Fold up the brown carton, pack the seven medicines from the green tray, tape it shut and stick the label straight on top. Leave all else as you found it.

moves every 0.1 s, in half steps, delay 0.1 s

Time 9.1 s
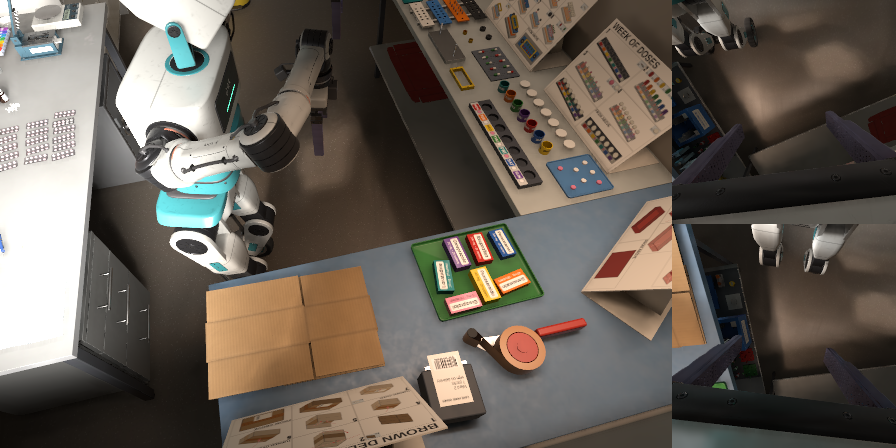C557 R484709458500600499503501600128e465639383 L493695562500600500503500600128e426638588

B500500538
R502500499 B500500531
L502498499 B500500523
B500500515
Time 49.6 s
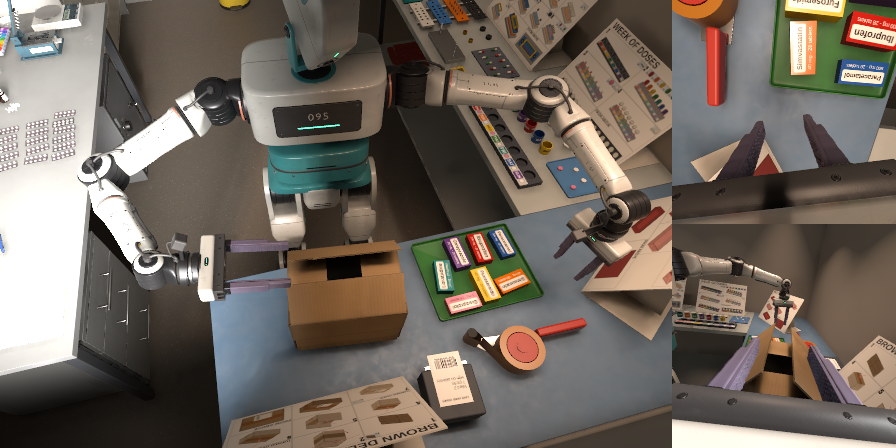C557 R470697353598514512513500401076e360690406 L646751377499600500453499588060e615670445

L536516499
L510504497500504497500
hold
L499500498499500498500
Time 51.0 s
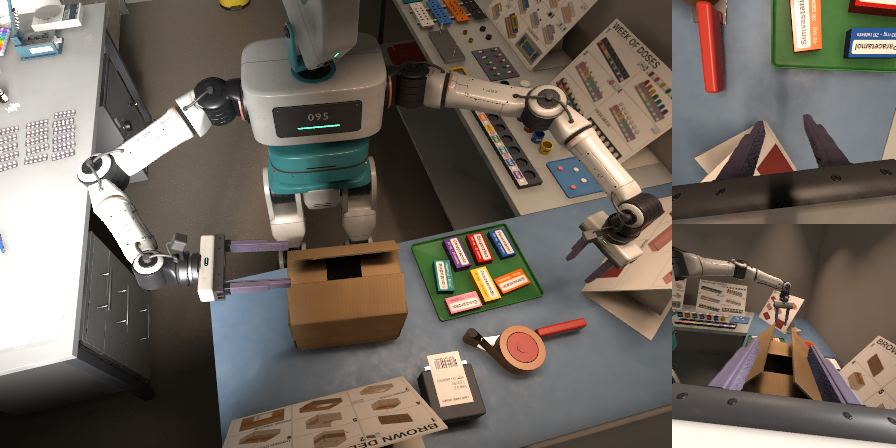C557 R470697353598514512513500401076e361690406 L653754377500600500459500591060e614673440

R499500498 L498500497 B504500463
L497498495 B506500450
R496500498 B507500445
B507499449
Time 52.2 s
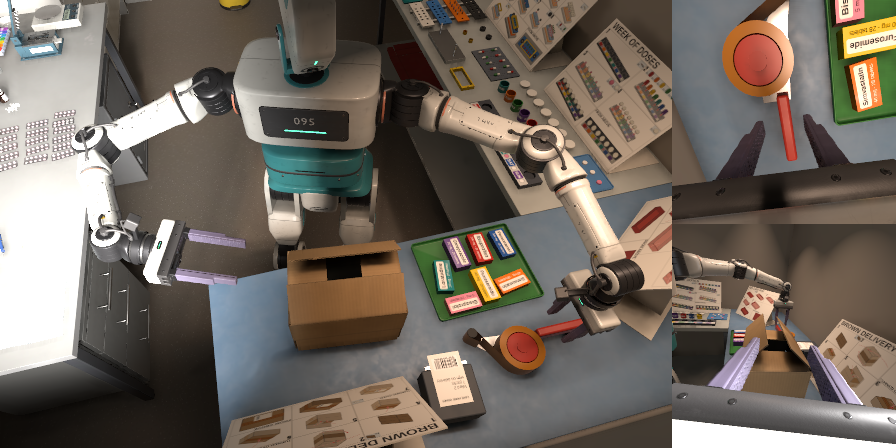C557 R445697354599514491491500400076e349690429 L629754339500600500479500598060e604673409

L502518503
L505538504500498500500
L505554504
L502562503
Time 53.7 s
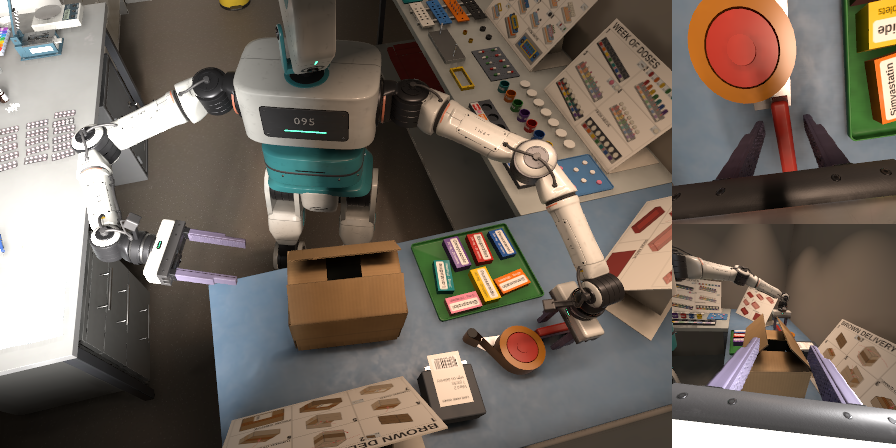C557 R445697354599514491491500400076e349690429 L630771340500600500478500598060e602680406

L498500501
hold
L501500502500500500460
L502500499500500500460
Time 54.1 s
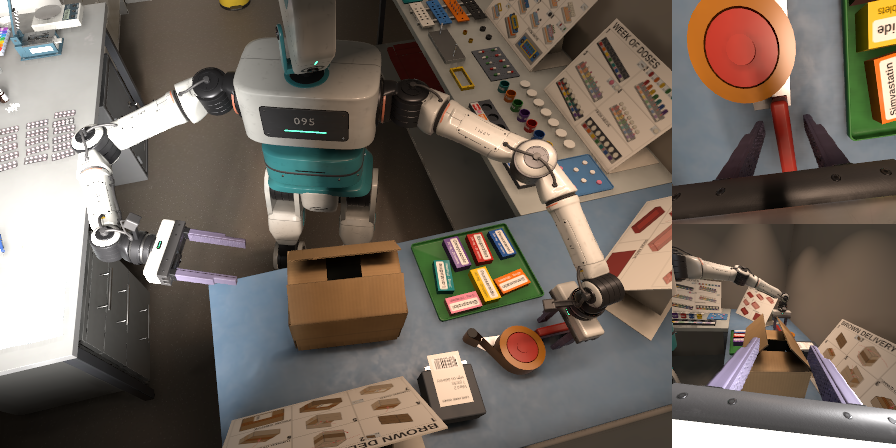C557 R445697354599514491491500400076e349690429 L630771340500600500478500598060e602680406

L500500500500500500460
hold
hold
L500498500500500500460
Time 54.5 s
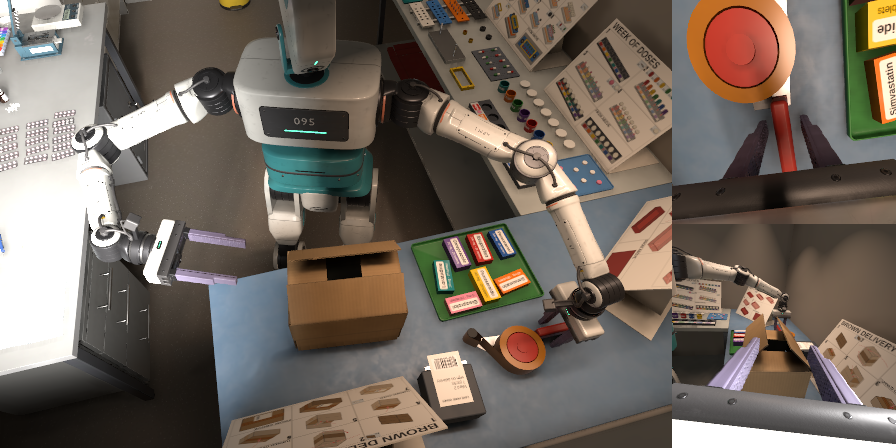C557 R445697354599514491491500400076e349690429 L630771340500600500478500598040e602680406

hold
hold
hold
hold
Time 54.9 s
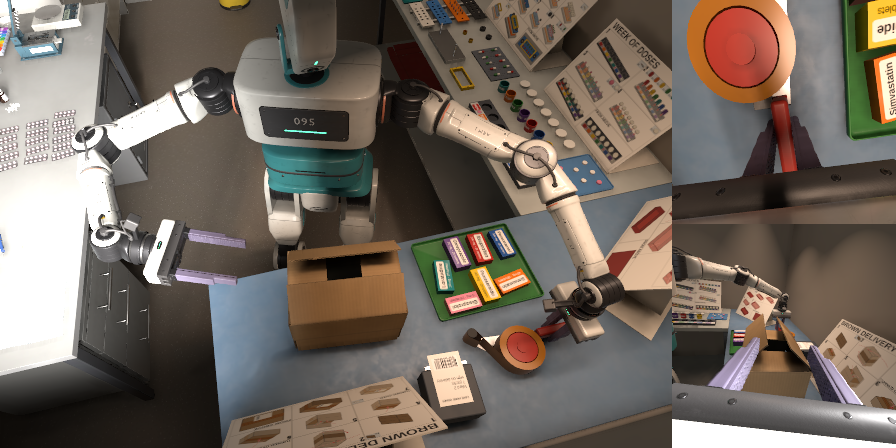C557 R445697354599514491491500400076e349690429 L630771340500600500478500598022e602680406

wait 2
L500478500
L500454500
L499434498500498503500
L497422500
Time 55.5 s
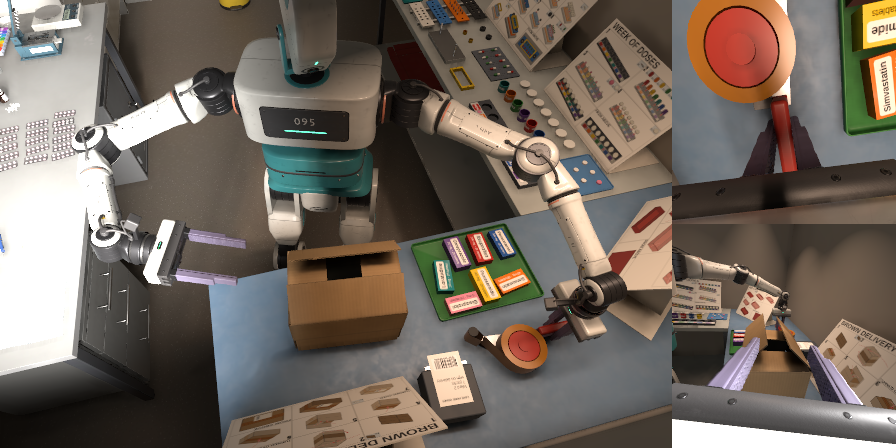C557 R445697354599514491491500400076e349690429 L630767340501600500478500598022e603678407

L493418500500490503500
L490422503498480501500
L480452502498462501500
L471482501498444504500e506488513
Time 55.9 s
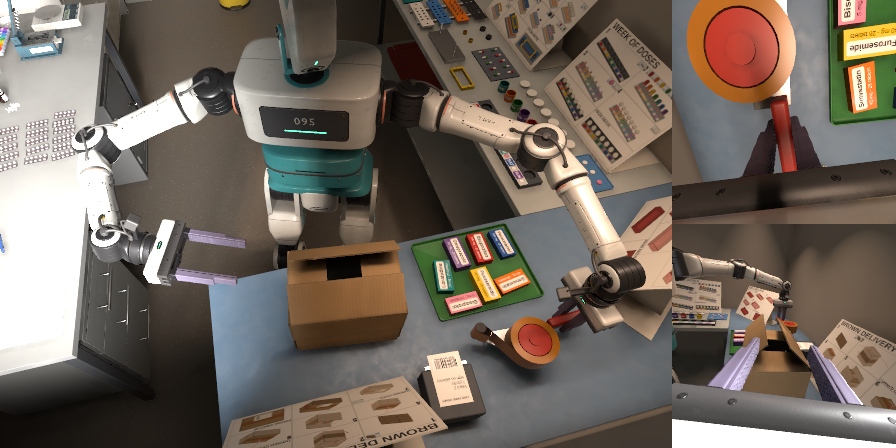C557 R445697354599514491491500400076e349690429 L629751340501600501470500596022e605672410

L464498498498434504500e504488509
L460500496498434504500
L462510495498442504500
L468526493498452504500
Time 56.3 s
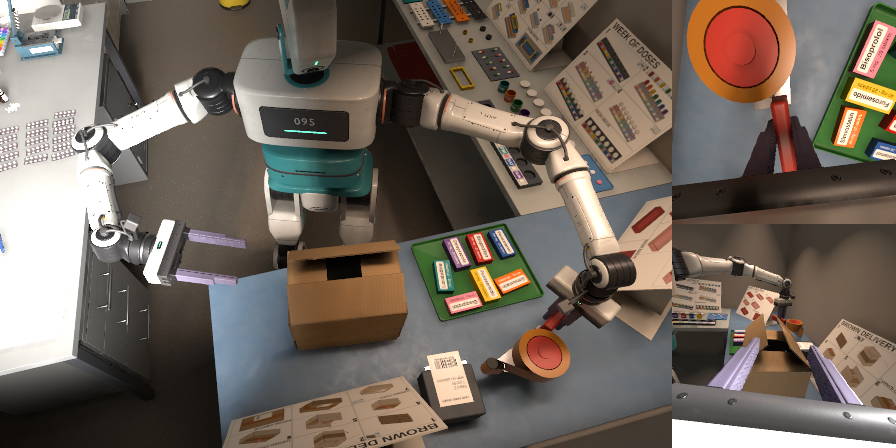C557 R445697354599514491491500400076e349690429 L622749340501600501431500572022e606670412

L478552493498470504500
L489574495497486502500
L496584498
L499578498
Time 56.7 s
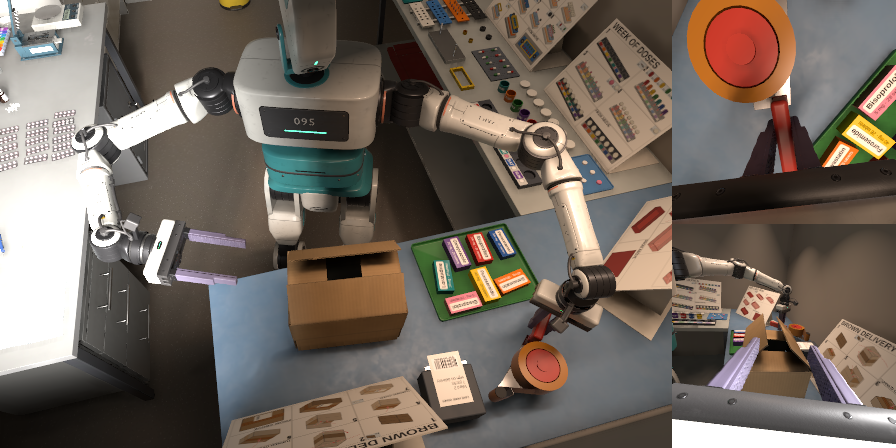C557 R445697354599514491491500400076e349690429 L617760339499600501415499553022e605673410

L499546498
L502514499
hold
hold
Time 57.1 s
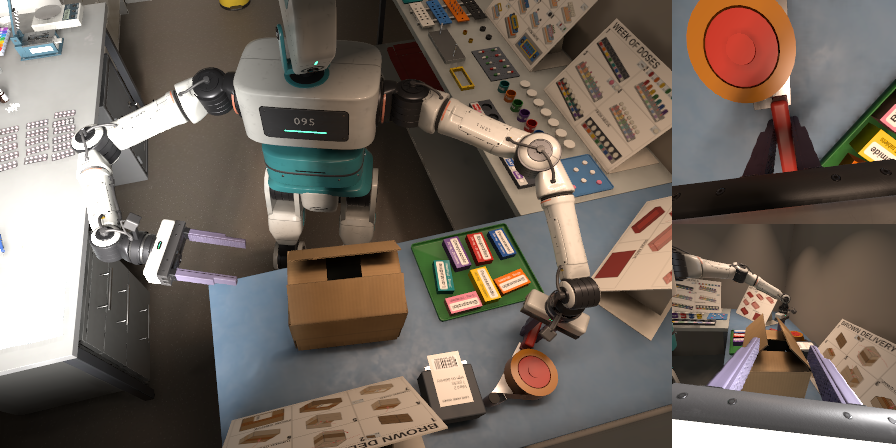C557 R445697354599514491491500400076e349690429 L617771339499600500415500552022e603677407

L501500502500498500528
hold
hold
hold
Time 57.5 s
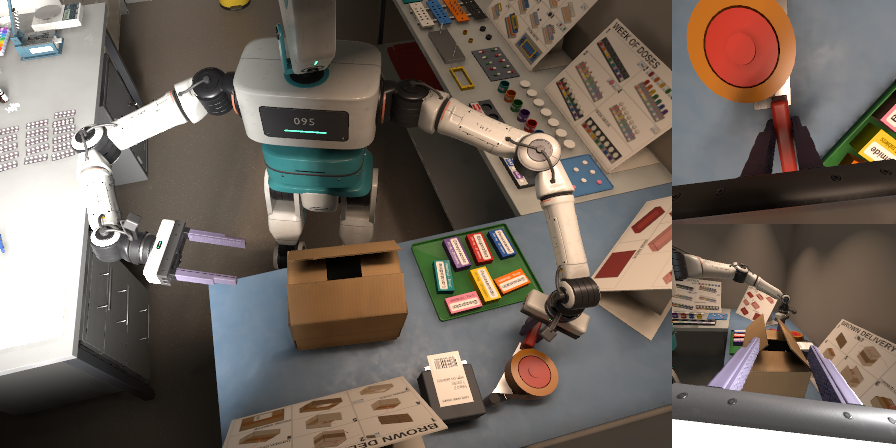C557 R445697354599514491491500400076e349690429 L618771339500600500414500552036e603677407

L499500498498500501500
L497500495486500508500
L494498492473500517500
L493496490462500522500
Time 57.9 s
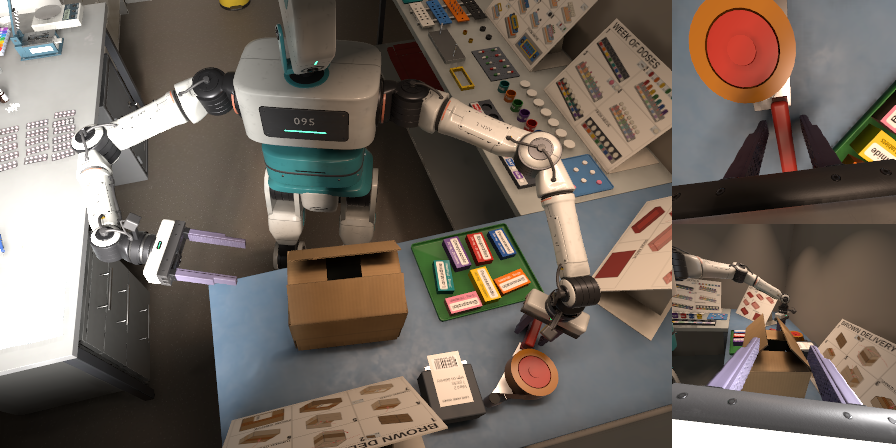C557 R445697354599514491491500400076e349690429 L617771338497600496414500552050e605677410

L491494487454500528500
L490494485447500533500
L491492487445500534500
L495494489450500530500
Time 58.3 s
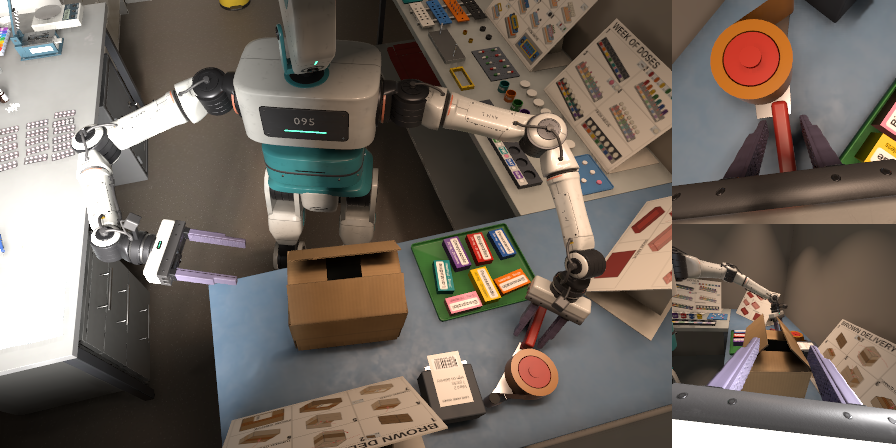C557 R445697354599514491491500400076e349690429 L615770336478591464415499552050e612679427

L497494490457500526500
L496494491462500522500
L496494491465500520500
L497496492473500514500
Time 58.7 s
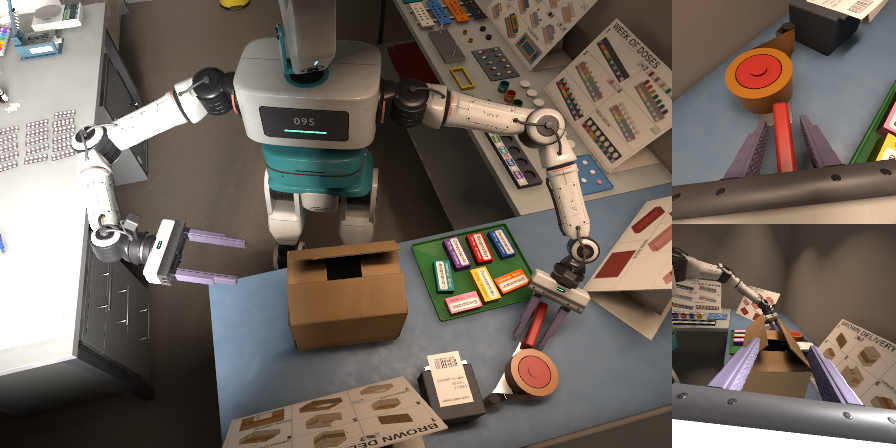C557 R445697354599514491491500400076e349690429 L614769334461568438415499552050e614682433

L499498496486500508500
hold
L499498498
hold
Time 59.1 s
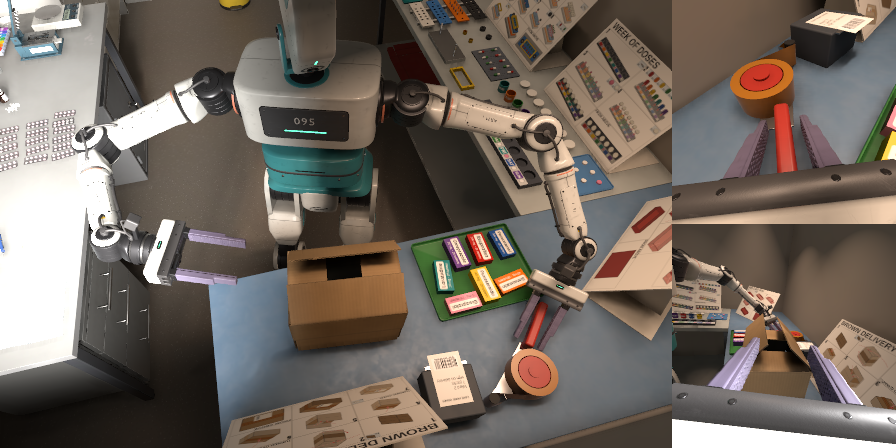C557 R445697354599514491491500400076e349690429 L614769333457557430415500552050e614684431

hold
L500500500500500500460
L500500500500500500460
L500500500500500500460
hold
L500500500500500500464
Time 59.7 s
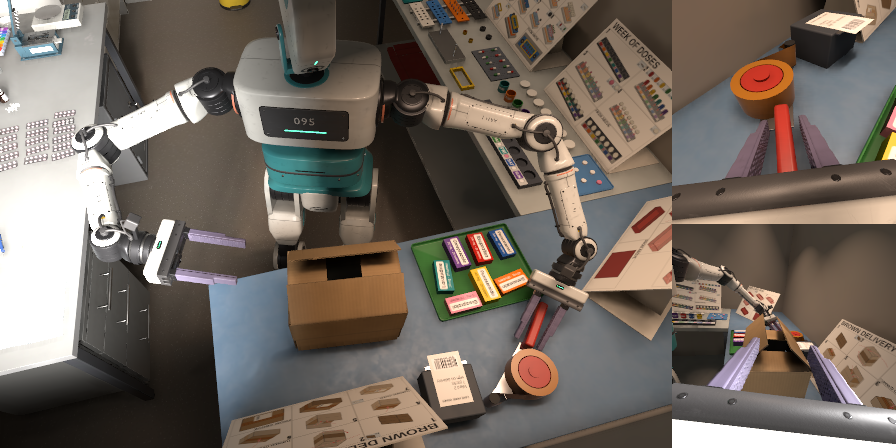C557 R445697354599514491491500400076e349690429 L614769333457557430415500552036e613684431

hold
hold
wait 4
L500468500
L500432500499500498500
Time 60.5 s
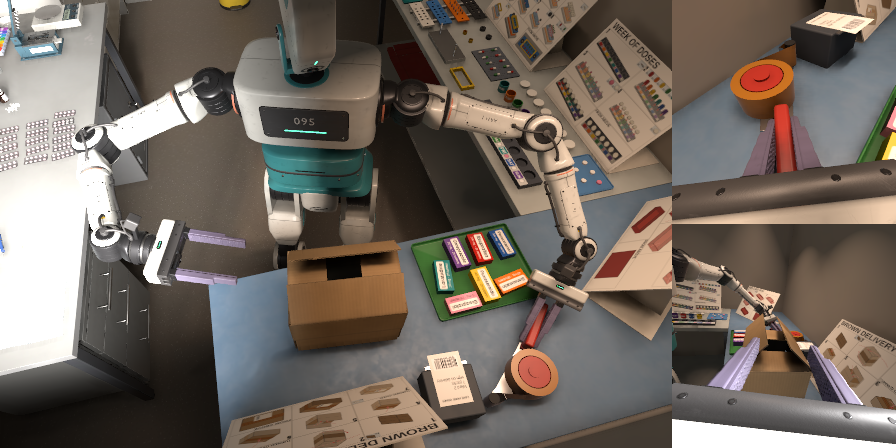C557 R445697354599514491491500400076e349690429 L614769333457558430415500552022e614684431

L498398497491508491500
L496382501484518484500
L497370500481526479500
L496366501478530476500
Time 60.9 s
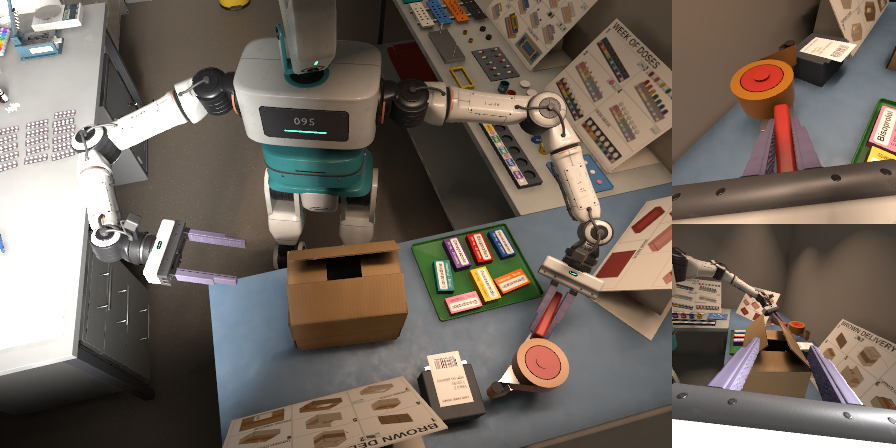C557 R445697354599514491491500400076e349690429 L614747333457559432420510559022e616678442

L481368501477530475500
L465372503476530473500
L435388505478530472500
L407406507479530473500e501498529
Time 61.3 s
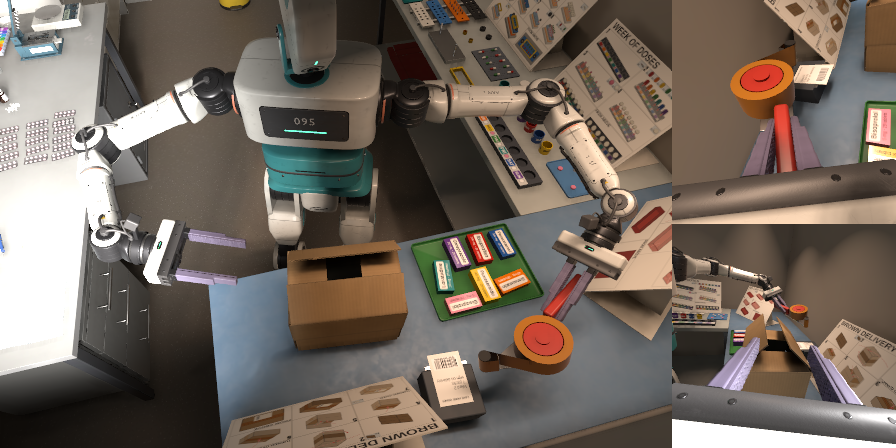C557 R445697354599514491491500400076e349690429 L609720334454559434441535573022e616675449

L388424511478532476500e499502523
L383432512478532476500e500504514
L380438511480532475500
L379436509478532476500
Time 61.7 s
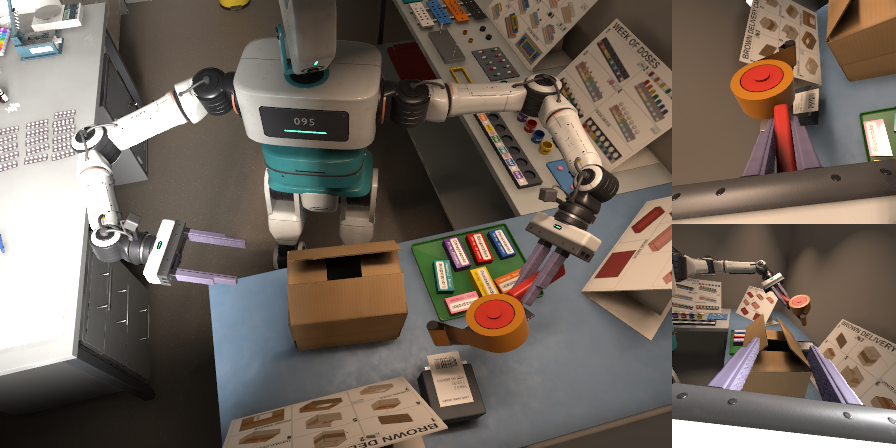C557 R445697354599514491491500400076e349690429 L585704336452560437468556577022e616675454

L379438512478532476500
L380438511480530475500
L382438513480530475500
L380438511480532475500
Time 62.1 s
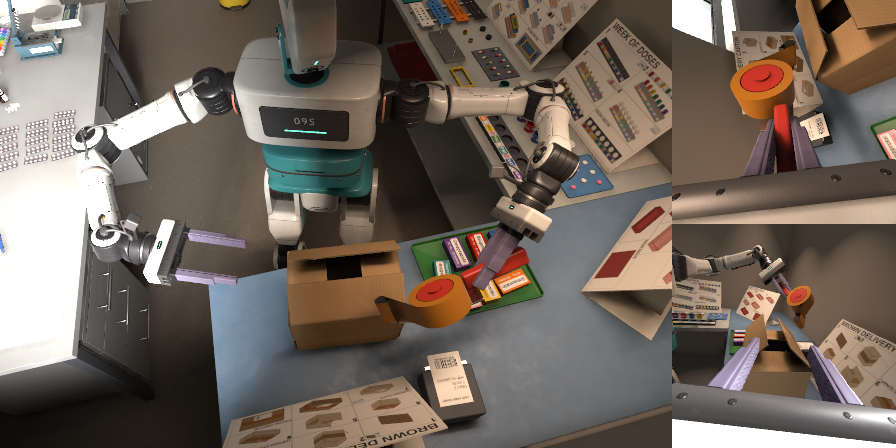C557 R445697354599514491491500400076e349690429 L559692339451562439500570572022e616675448

L380438511480532475500
L380438511480532475500
L382438513481532477500
L383438512481532477500e461472396
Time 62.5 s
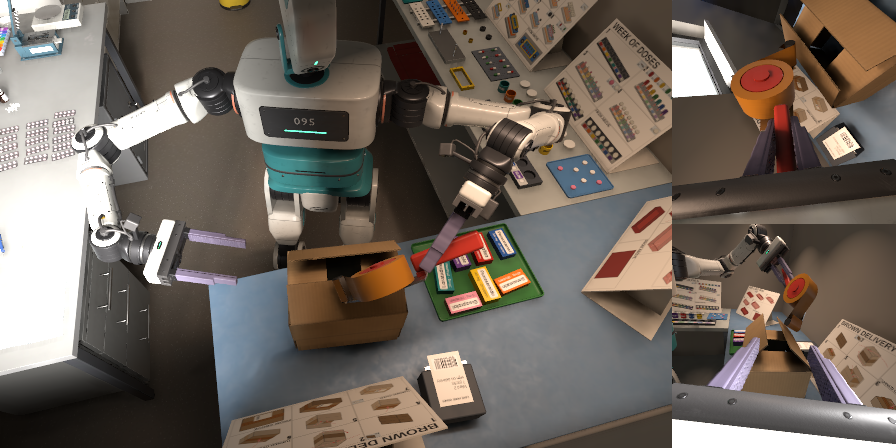C557 R445697354599514491491500400076e349690429 L533679342450565442532575558022e613674429

L383438512480532475500e447456398
L383438512480530475500e435448401
L382438510481530477500e423444408
L380438511481532477500e413438419
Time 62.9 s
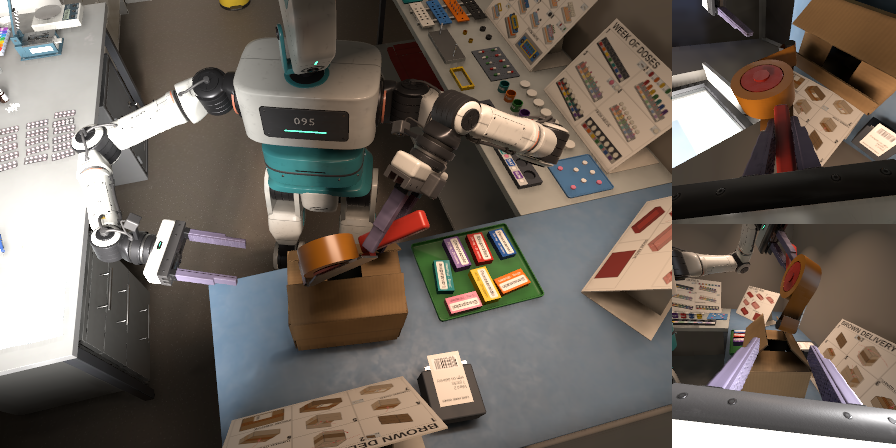C557 R445697354599514491491500400076e349690429 L507666345451568445559572537022e601665405

L382438513480532475500e405434432
L384440513480530475500e399432447
L390442511481528477500e400436463
L399446510483526480500e405442477
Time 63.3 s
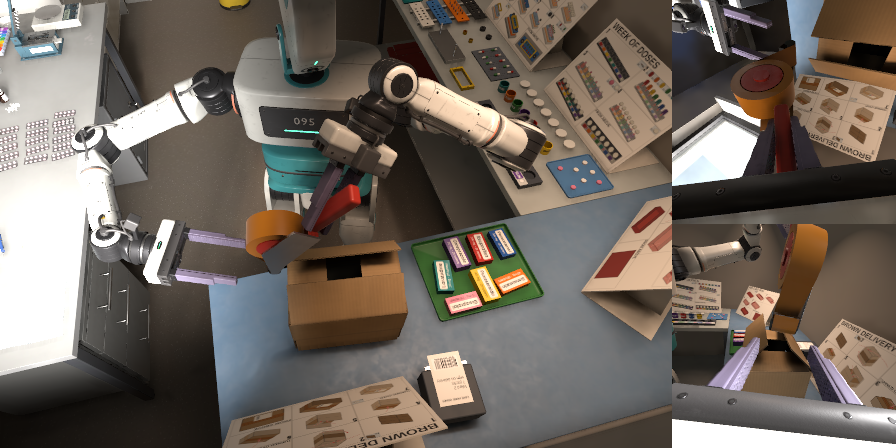C557 R445697354599514491491500400076e349690429 L482653347454570446579560511022e578649390

L415454508486522483500
L433464506489518488500
L463480504494510495500
L488492501496504501500
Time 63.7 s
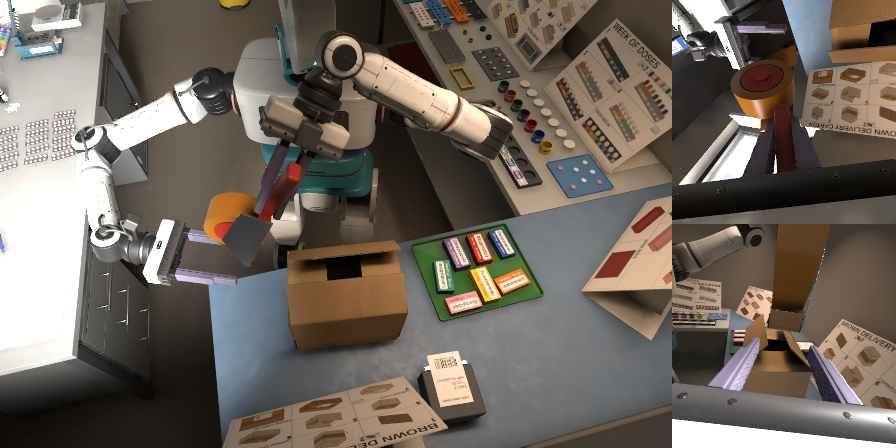C557 R445697354599514491491500400076e349690429 L465644349455572447587549493022e559638386

hold
hold
B500500501
B499500511
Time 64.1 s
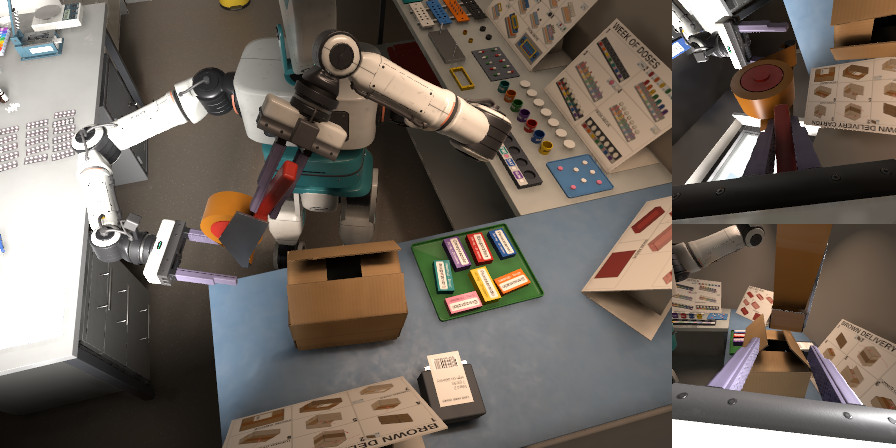C557 R445697354599514491491500400076e349690429 L464644349455571446587549492022e558637386

B496500528
L504496502 B494500545
R506498501 L505496504501500504500 B493500555
B493499555
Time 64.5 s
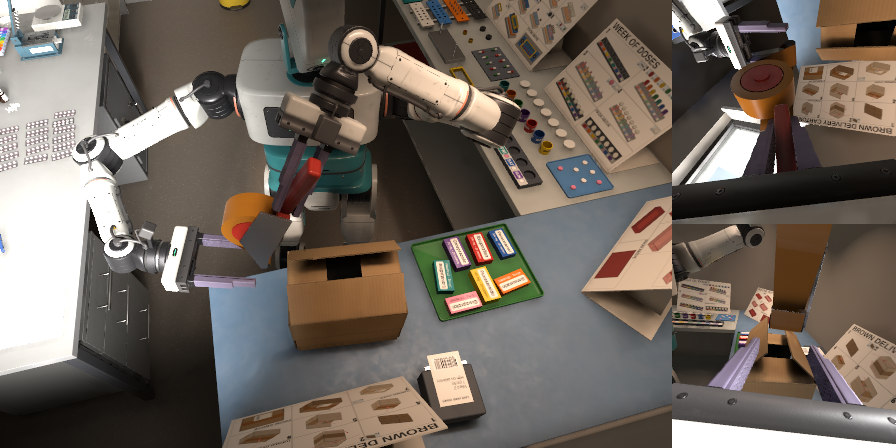C557 R457697353599514501501500400076e353690421 L477644350460571442587549501022e564637394

B494499545
B497500528
R496500501
L496498498
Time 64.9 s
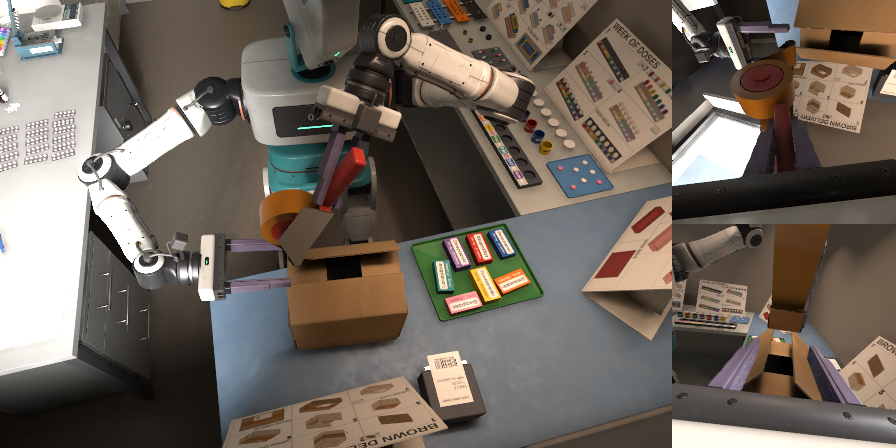C557 R471696353598514513513500401076e361690406 L491644353466571438586550511022e574638409

hold
R498500501
hold
hold
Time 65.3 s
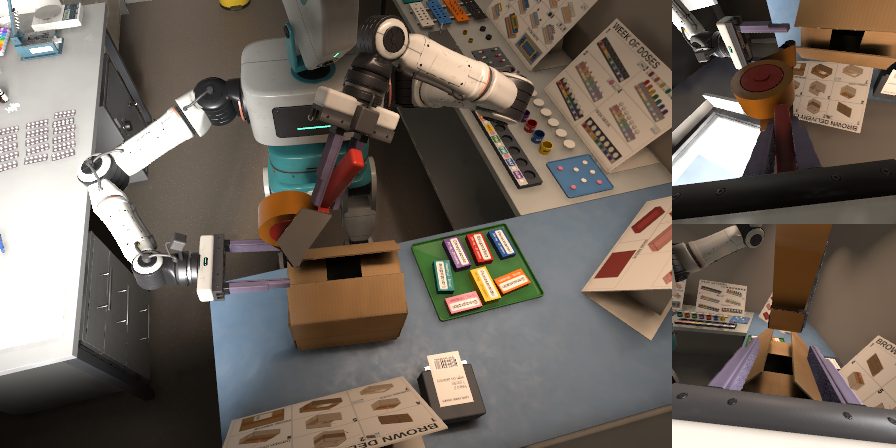C557 R470697353598514512512500401076e360690407 L490644352466571438586550511022e574638408

hold
R503534500 L476518497500500497500
R504566499500502500500 L452536495500500493500
R503572498 L438544492500500490500
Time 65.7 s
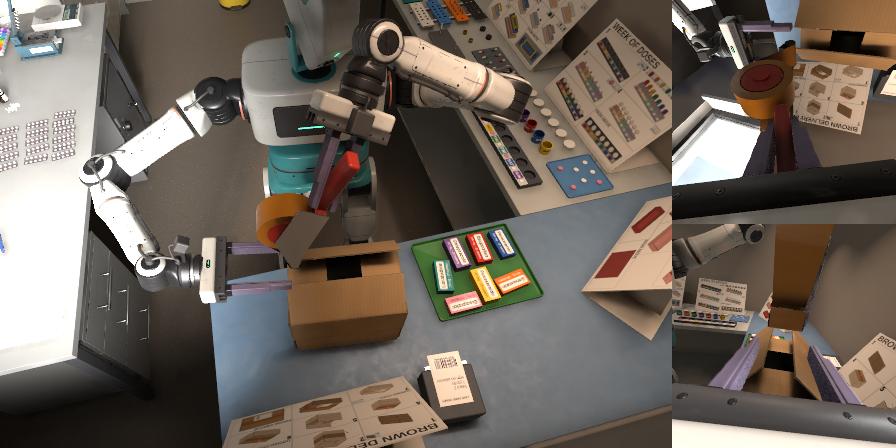C557 R471701353598514512512500401076e361691407 L487647352468572439587548511022e572637407

R499560498 L438544492500500490500
R501554502 L447546494500502490500
R501554502 L455552495501502492500
R500552500 L465560495503500490500
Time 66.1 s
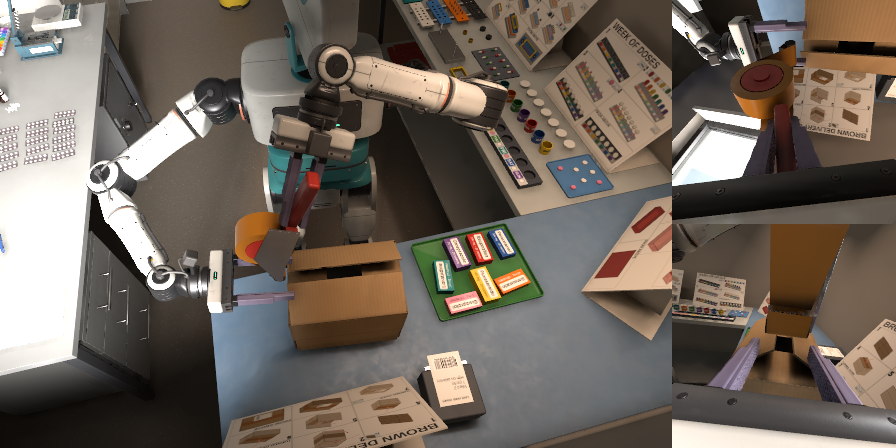C557 R471714353598513511512500401075e362696407 L474658350475575439591540511022e561637403

R500550500 L473566497502500489500
R500550500 L479568498500500490500
R500548500 L483566497501500492500
R498536501 L486562498503500493500
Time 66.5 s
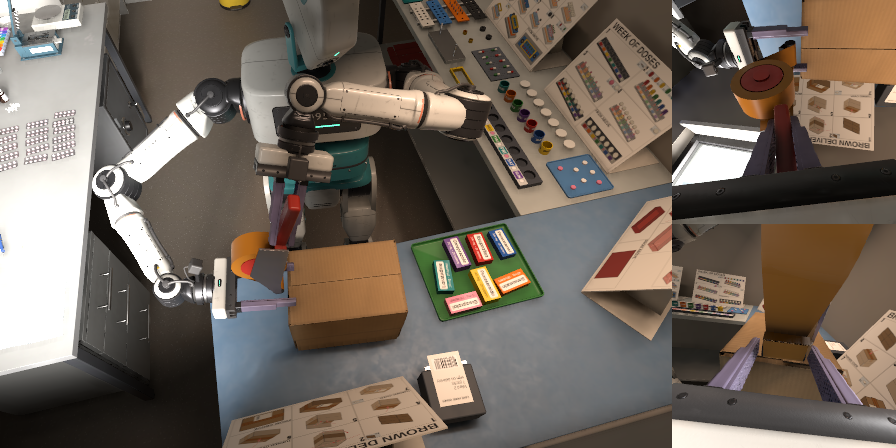C557 R471721353599511512512499401076e363700407 L468673350481577439594532512022e554640400

L486560498503502493500
L488558496501502494500
R497534500 L490552497501500494500
L503532498
